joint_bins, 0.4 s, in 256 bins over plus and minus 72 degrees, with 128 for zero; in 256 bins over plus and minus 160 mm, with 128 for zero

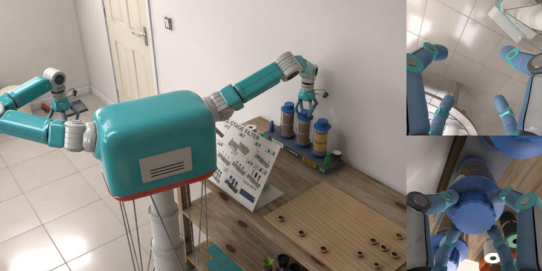R joints 32 117 -82 69 -44 61 46, 177 -790 223, 0 0 -100, 10 100 0, 52, tips 0 -33 123, 32 0 123, 0 33 123, -33 0 123. L joints 76 79 -53 125 -73 98 -31, 355 294 346, 0 0 -100, -9 -100 0, 80, tips 0 46 123, 47 0 123, 0 -47 123, -46 0 123. Torso joints 581. Base. Camera -1408 338 1259, 80 -30 -52, -38 -92 -5

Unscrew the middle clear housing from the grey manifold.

140 128 118 129 125 127 211 116 128 128 128 128 128 128 128 128 128 128 128 128 128 128 128 128 128 128 128 161 128 128 128 128 128 128 128 128 128 128 128 128 129 128 128 128
